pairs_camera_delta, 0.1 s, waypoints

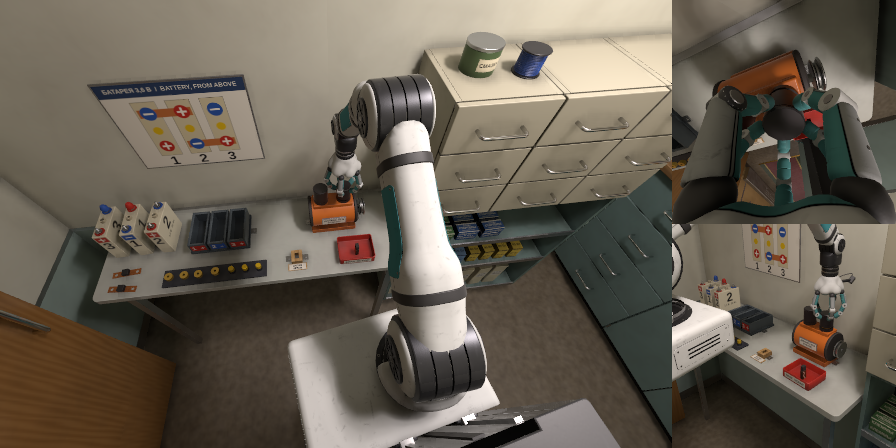R 27 -132 1038, 0 56 83, 39 76 -52, 46, tips 0 -32 146, 30 -10 146, 18 25 146, -18 25 146, -30 -10 146. Camera 1777, 0 -57 -82

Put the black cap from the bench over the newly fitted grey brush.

position x=+0 y=+0 z=+1 rotation rx=+0.0 ry=-1.1 rz=-1.7 grip=+2 thumb thumb_x=+0 thumb_y=-1 thumb_z=+0 index index_x=+0 index_y=-1 index_z=+0 middle middle_x=+1 middle_y=+0 middle_z=+0 ring ring_x=+0 ring_y=+1 ring_z=+0 little little_x=-1 little_y=+0 little_z=+0
